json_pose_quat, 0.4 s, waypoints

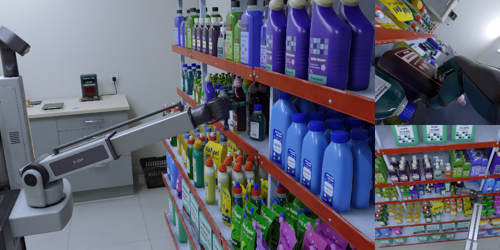R 888 -103 487, 94 35 -2, -35 93 -2, 75, tips 15 4 122, 22 94 122, 5 95 123, -12 95 119, -29 103 97. Base. Camera 328 -1575 832, 21 94 -27, 97 -23 -4
{"arm": {"position": [0.888, -0.103, 0.487], "rotation": [0.691, -0.135, 0.700, 0.120], "gripper": 0.075, "thumb": [0.015, 0.004, 0.122], "index": [0.022, 0.094, 0.122], "middle": [0.005, 0.095, 0.123], "ring": [-0.012, 0.095, 0.119], "little": [-0.029, 0.103, 0.097]}, "base": [0.000, 0.000, 0.000]}

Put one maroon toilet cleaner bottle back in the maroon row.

{"arm": {"position": [0.896, -0.103, 0.487], "rotation": [0.691, -0.134, 0.700, 0.118], "gripper": 0.061, "thumb": [0.013, 0.039, 0.116], "index": [0.021, 0.074, 0.123], "middle": [0.005, 0.078, 0.122], "ring": [-0.012, 0.089, 0.121], "little": [-0.028, 0.102, 0.098]}, "base": [0.000, 0.001, 0.000]}
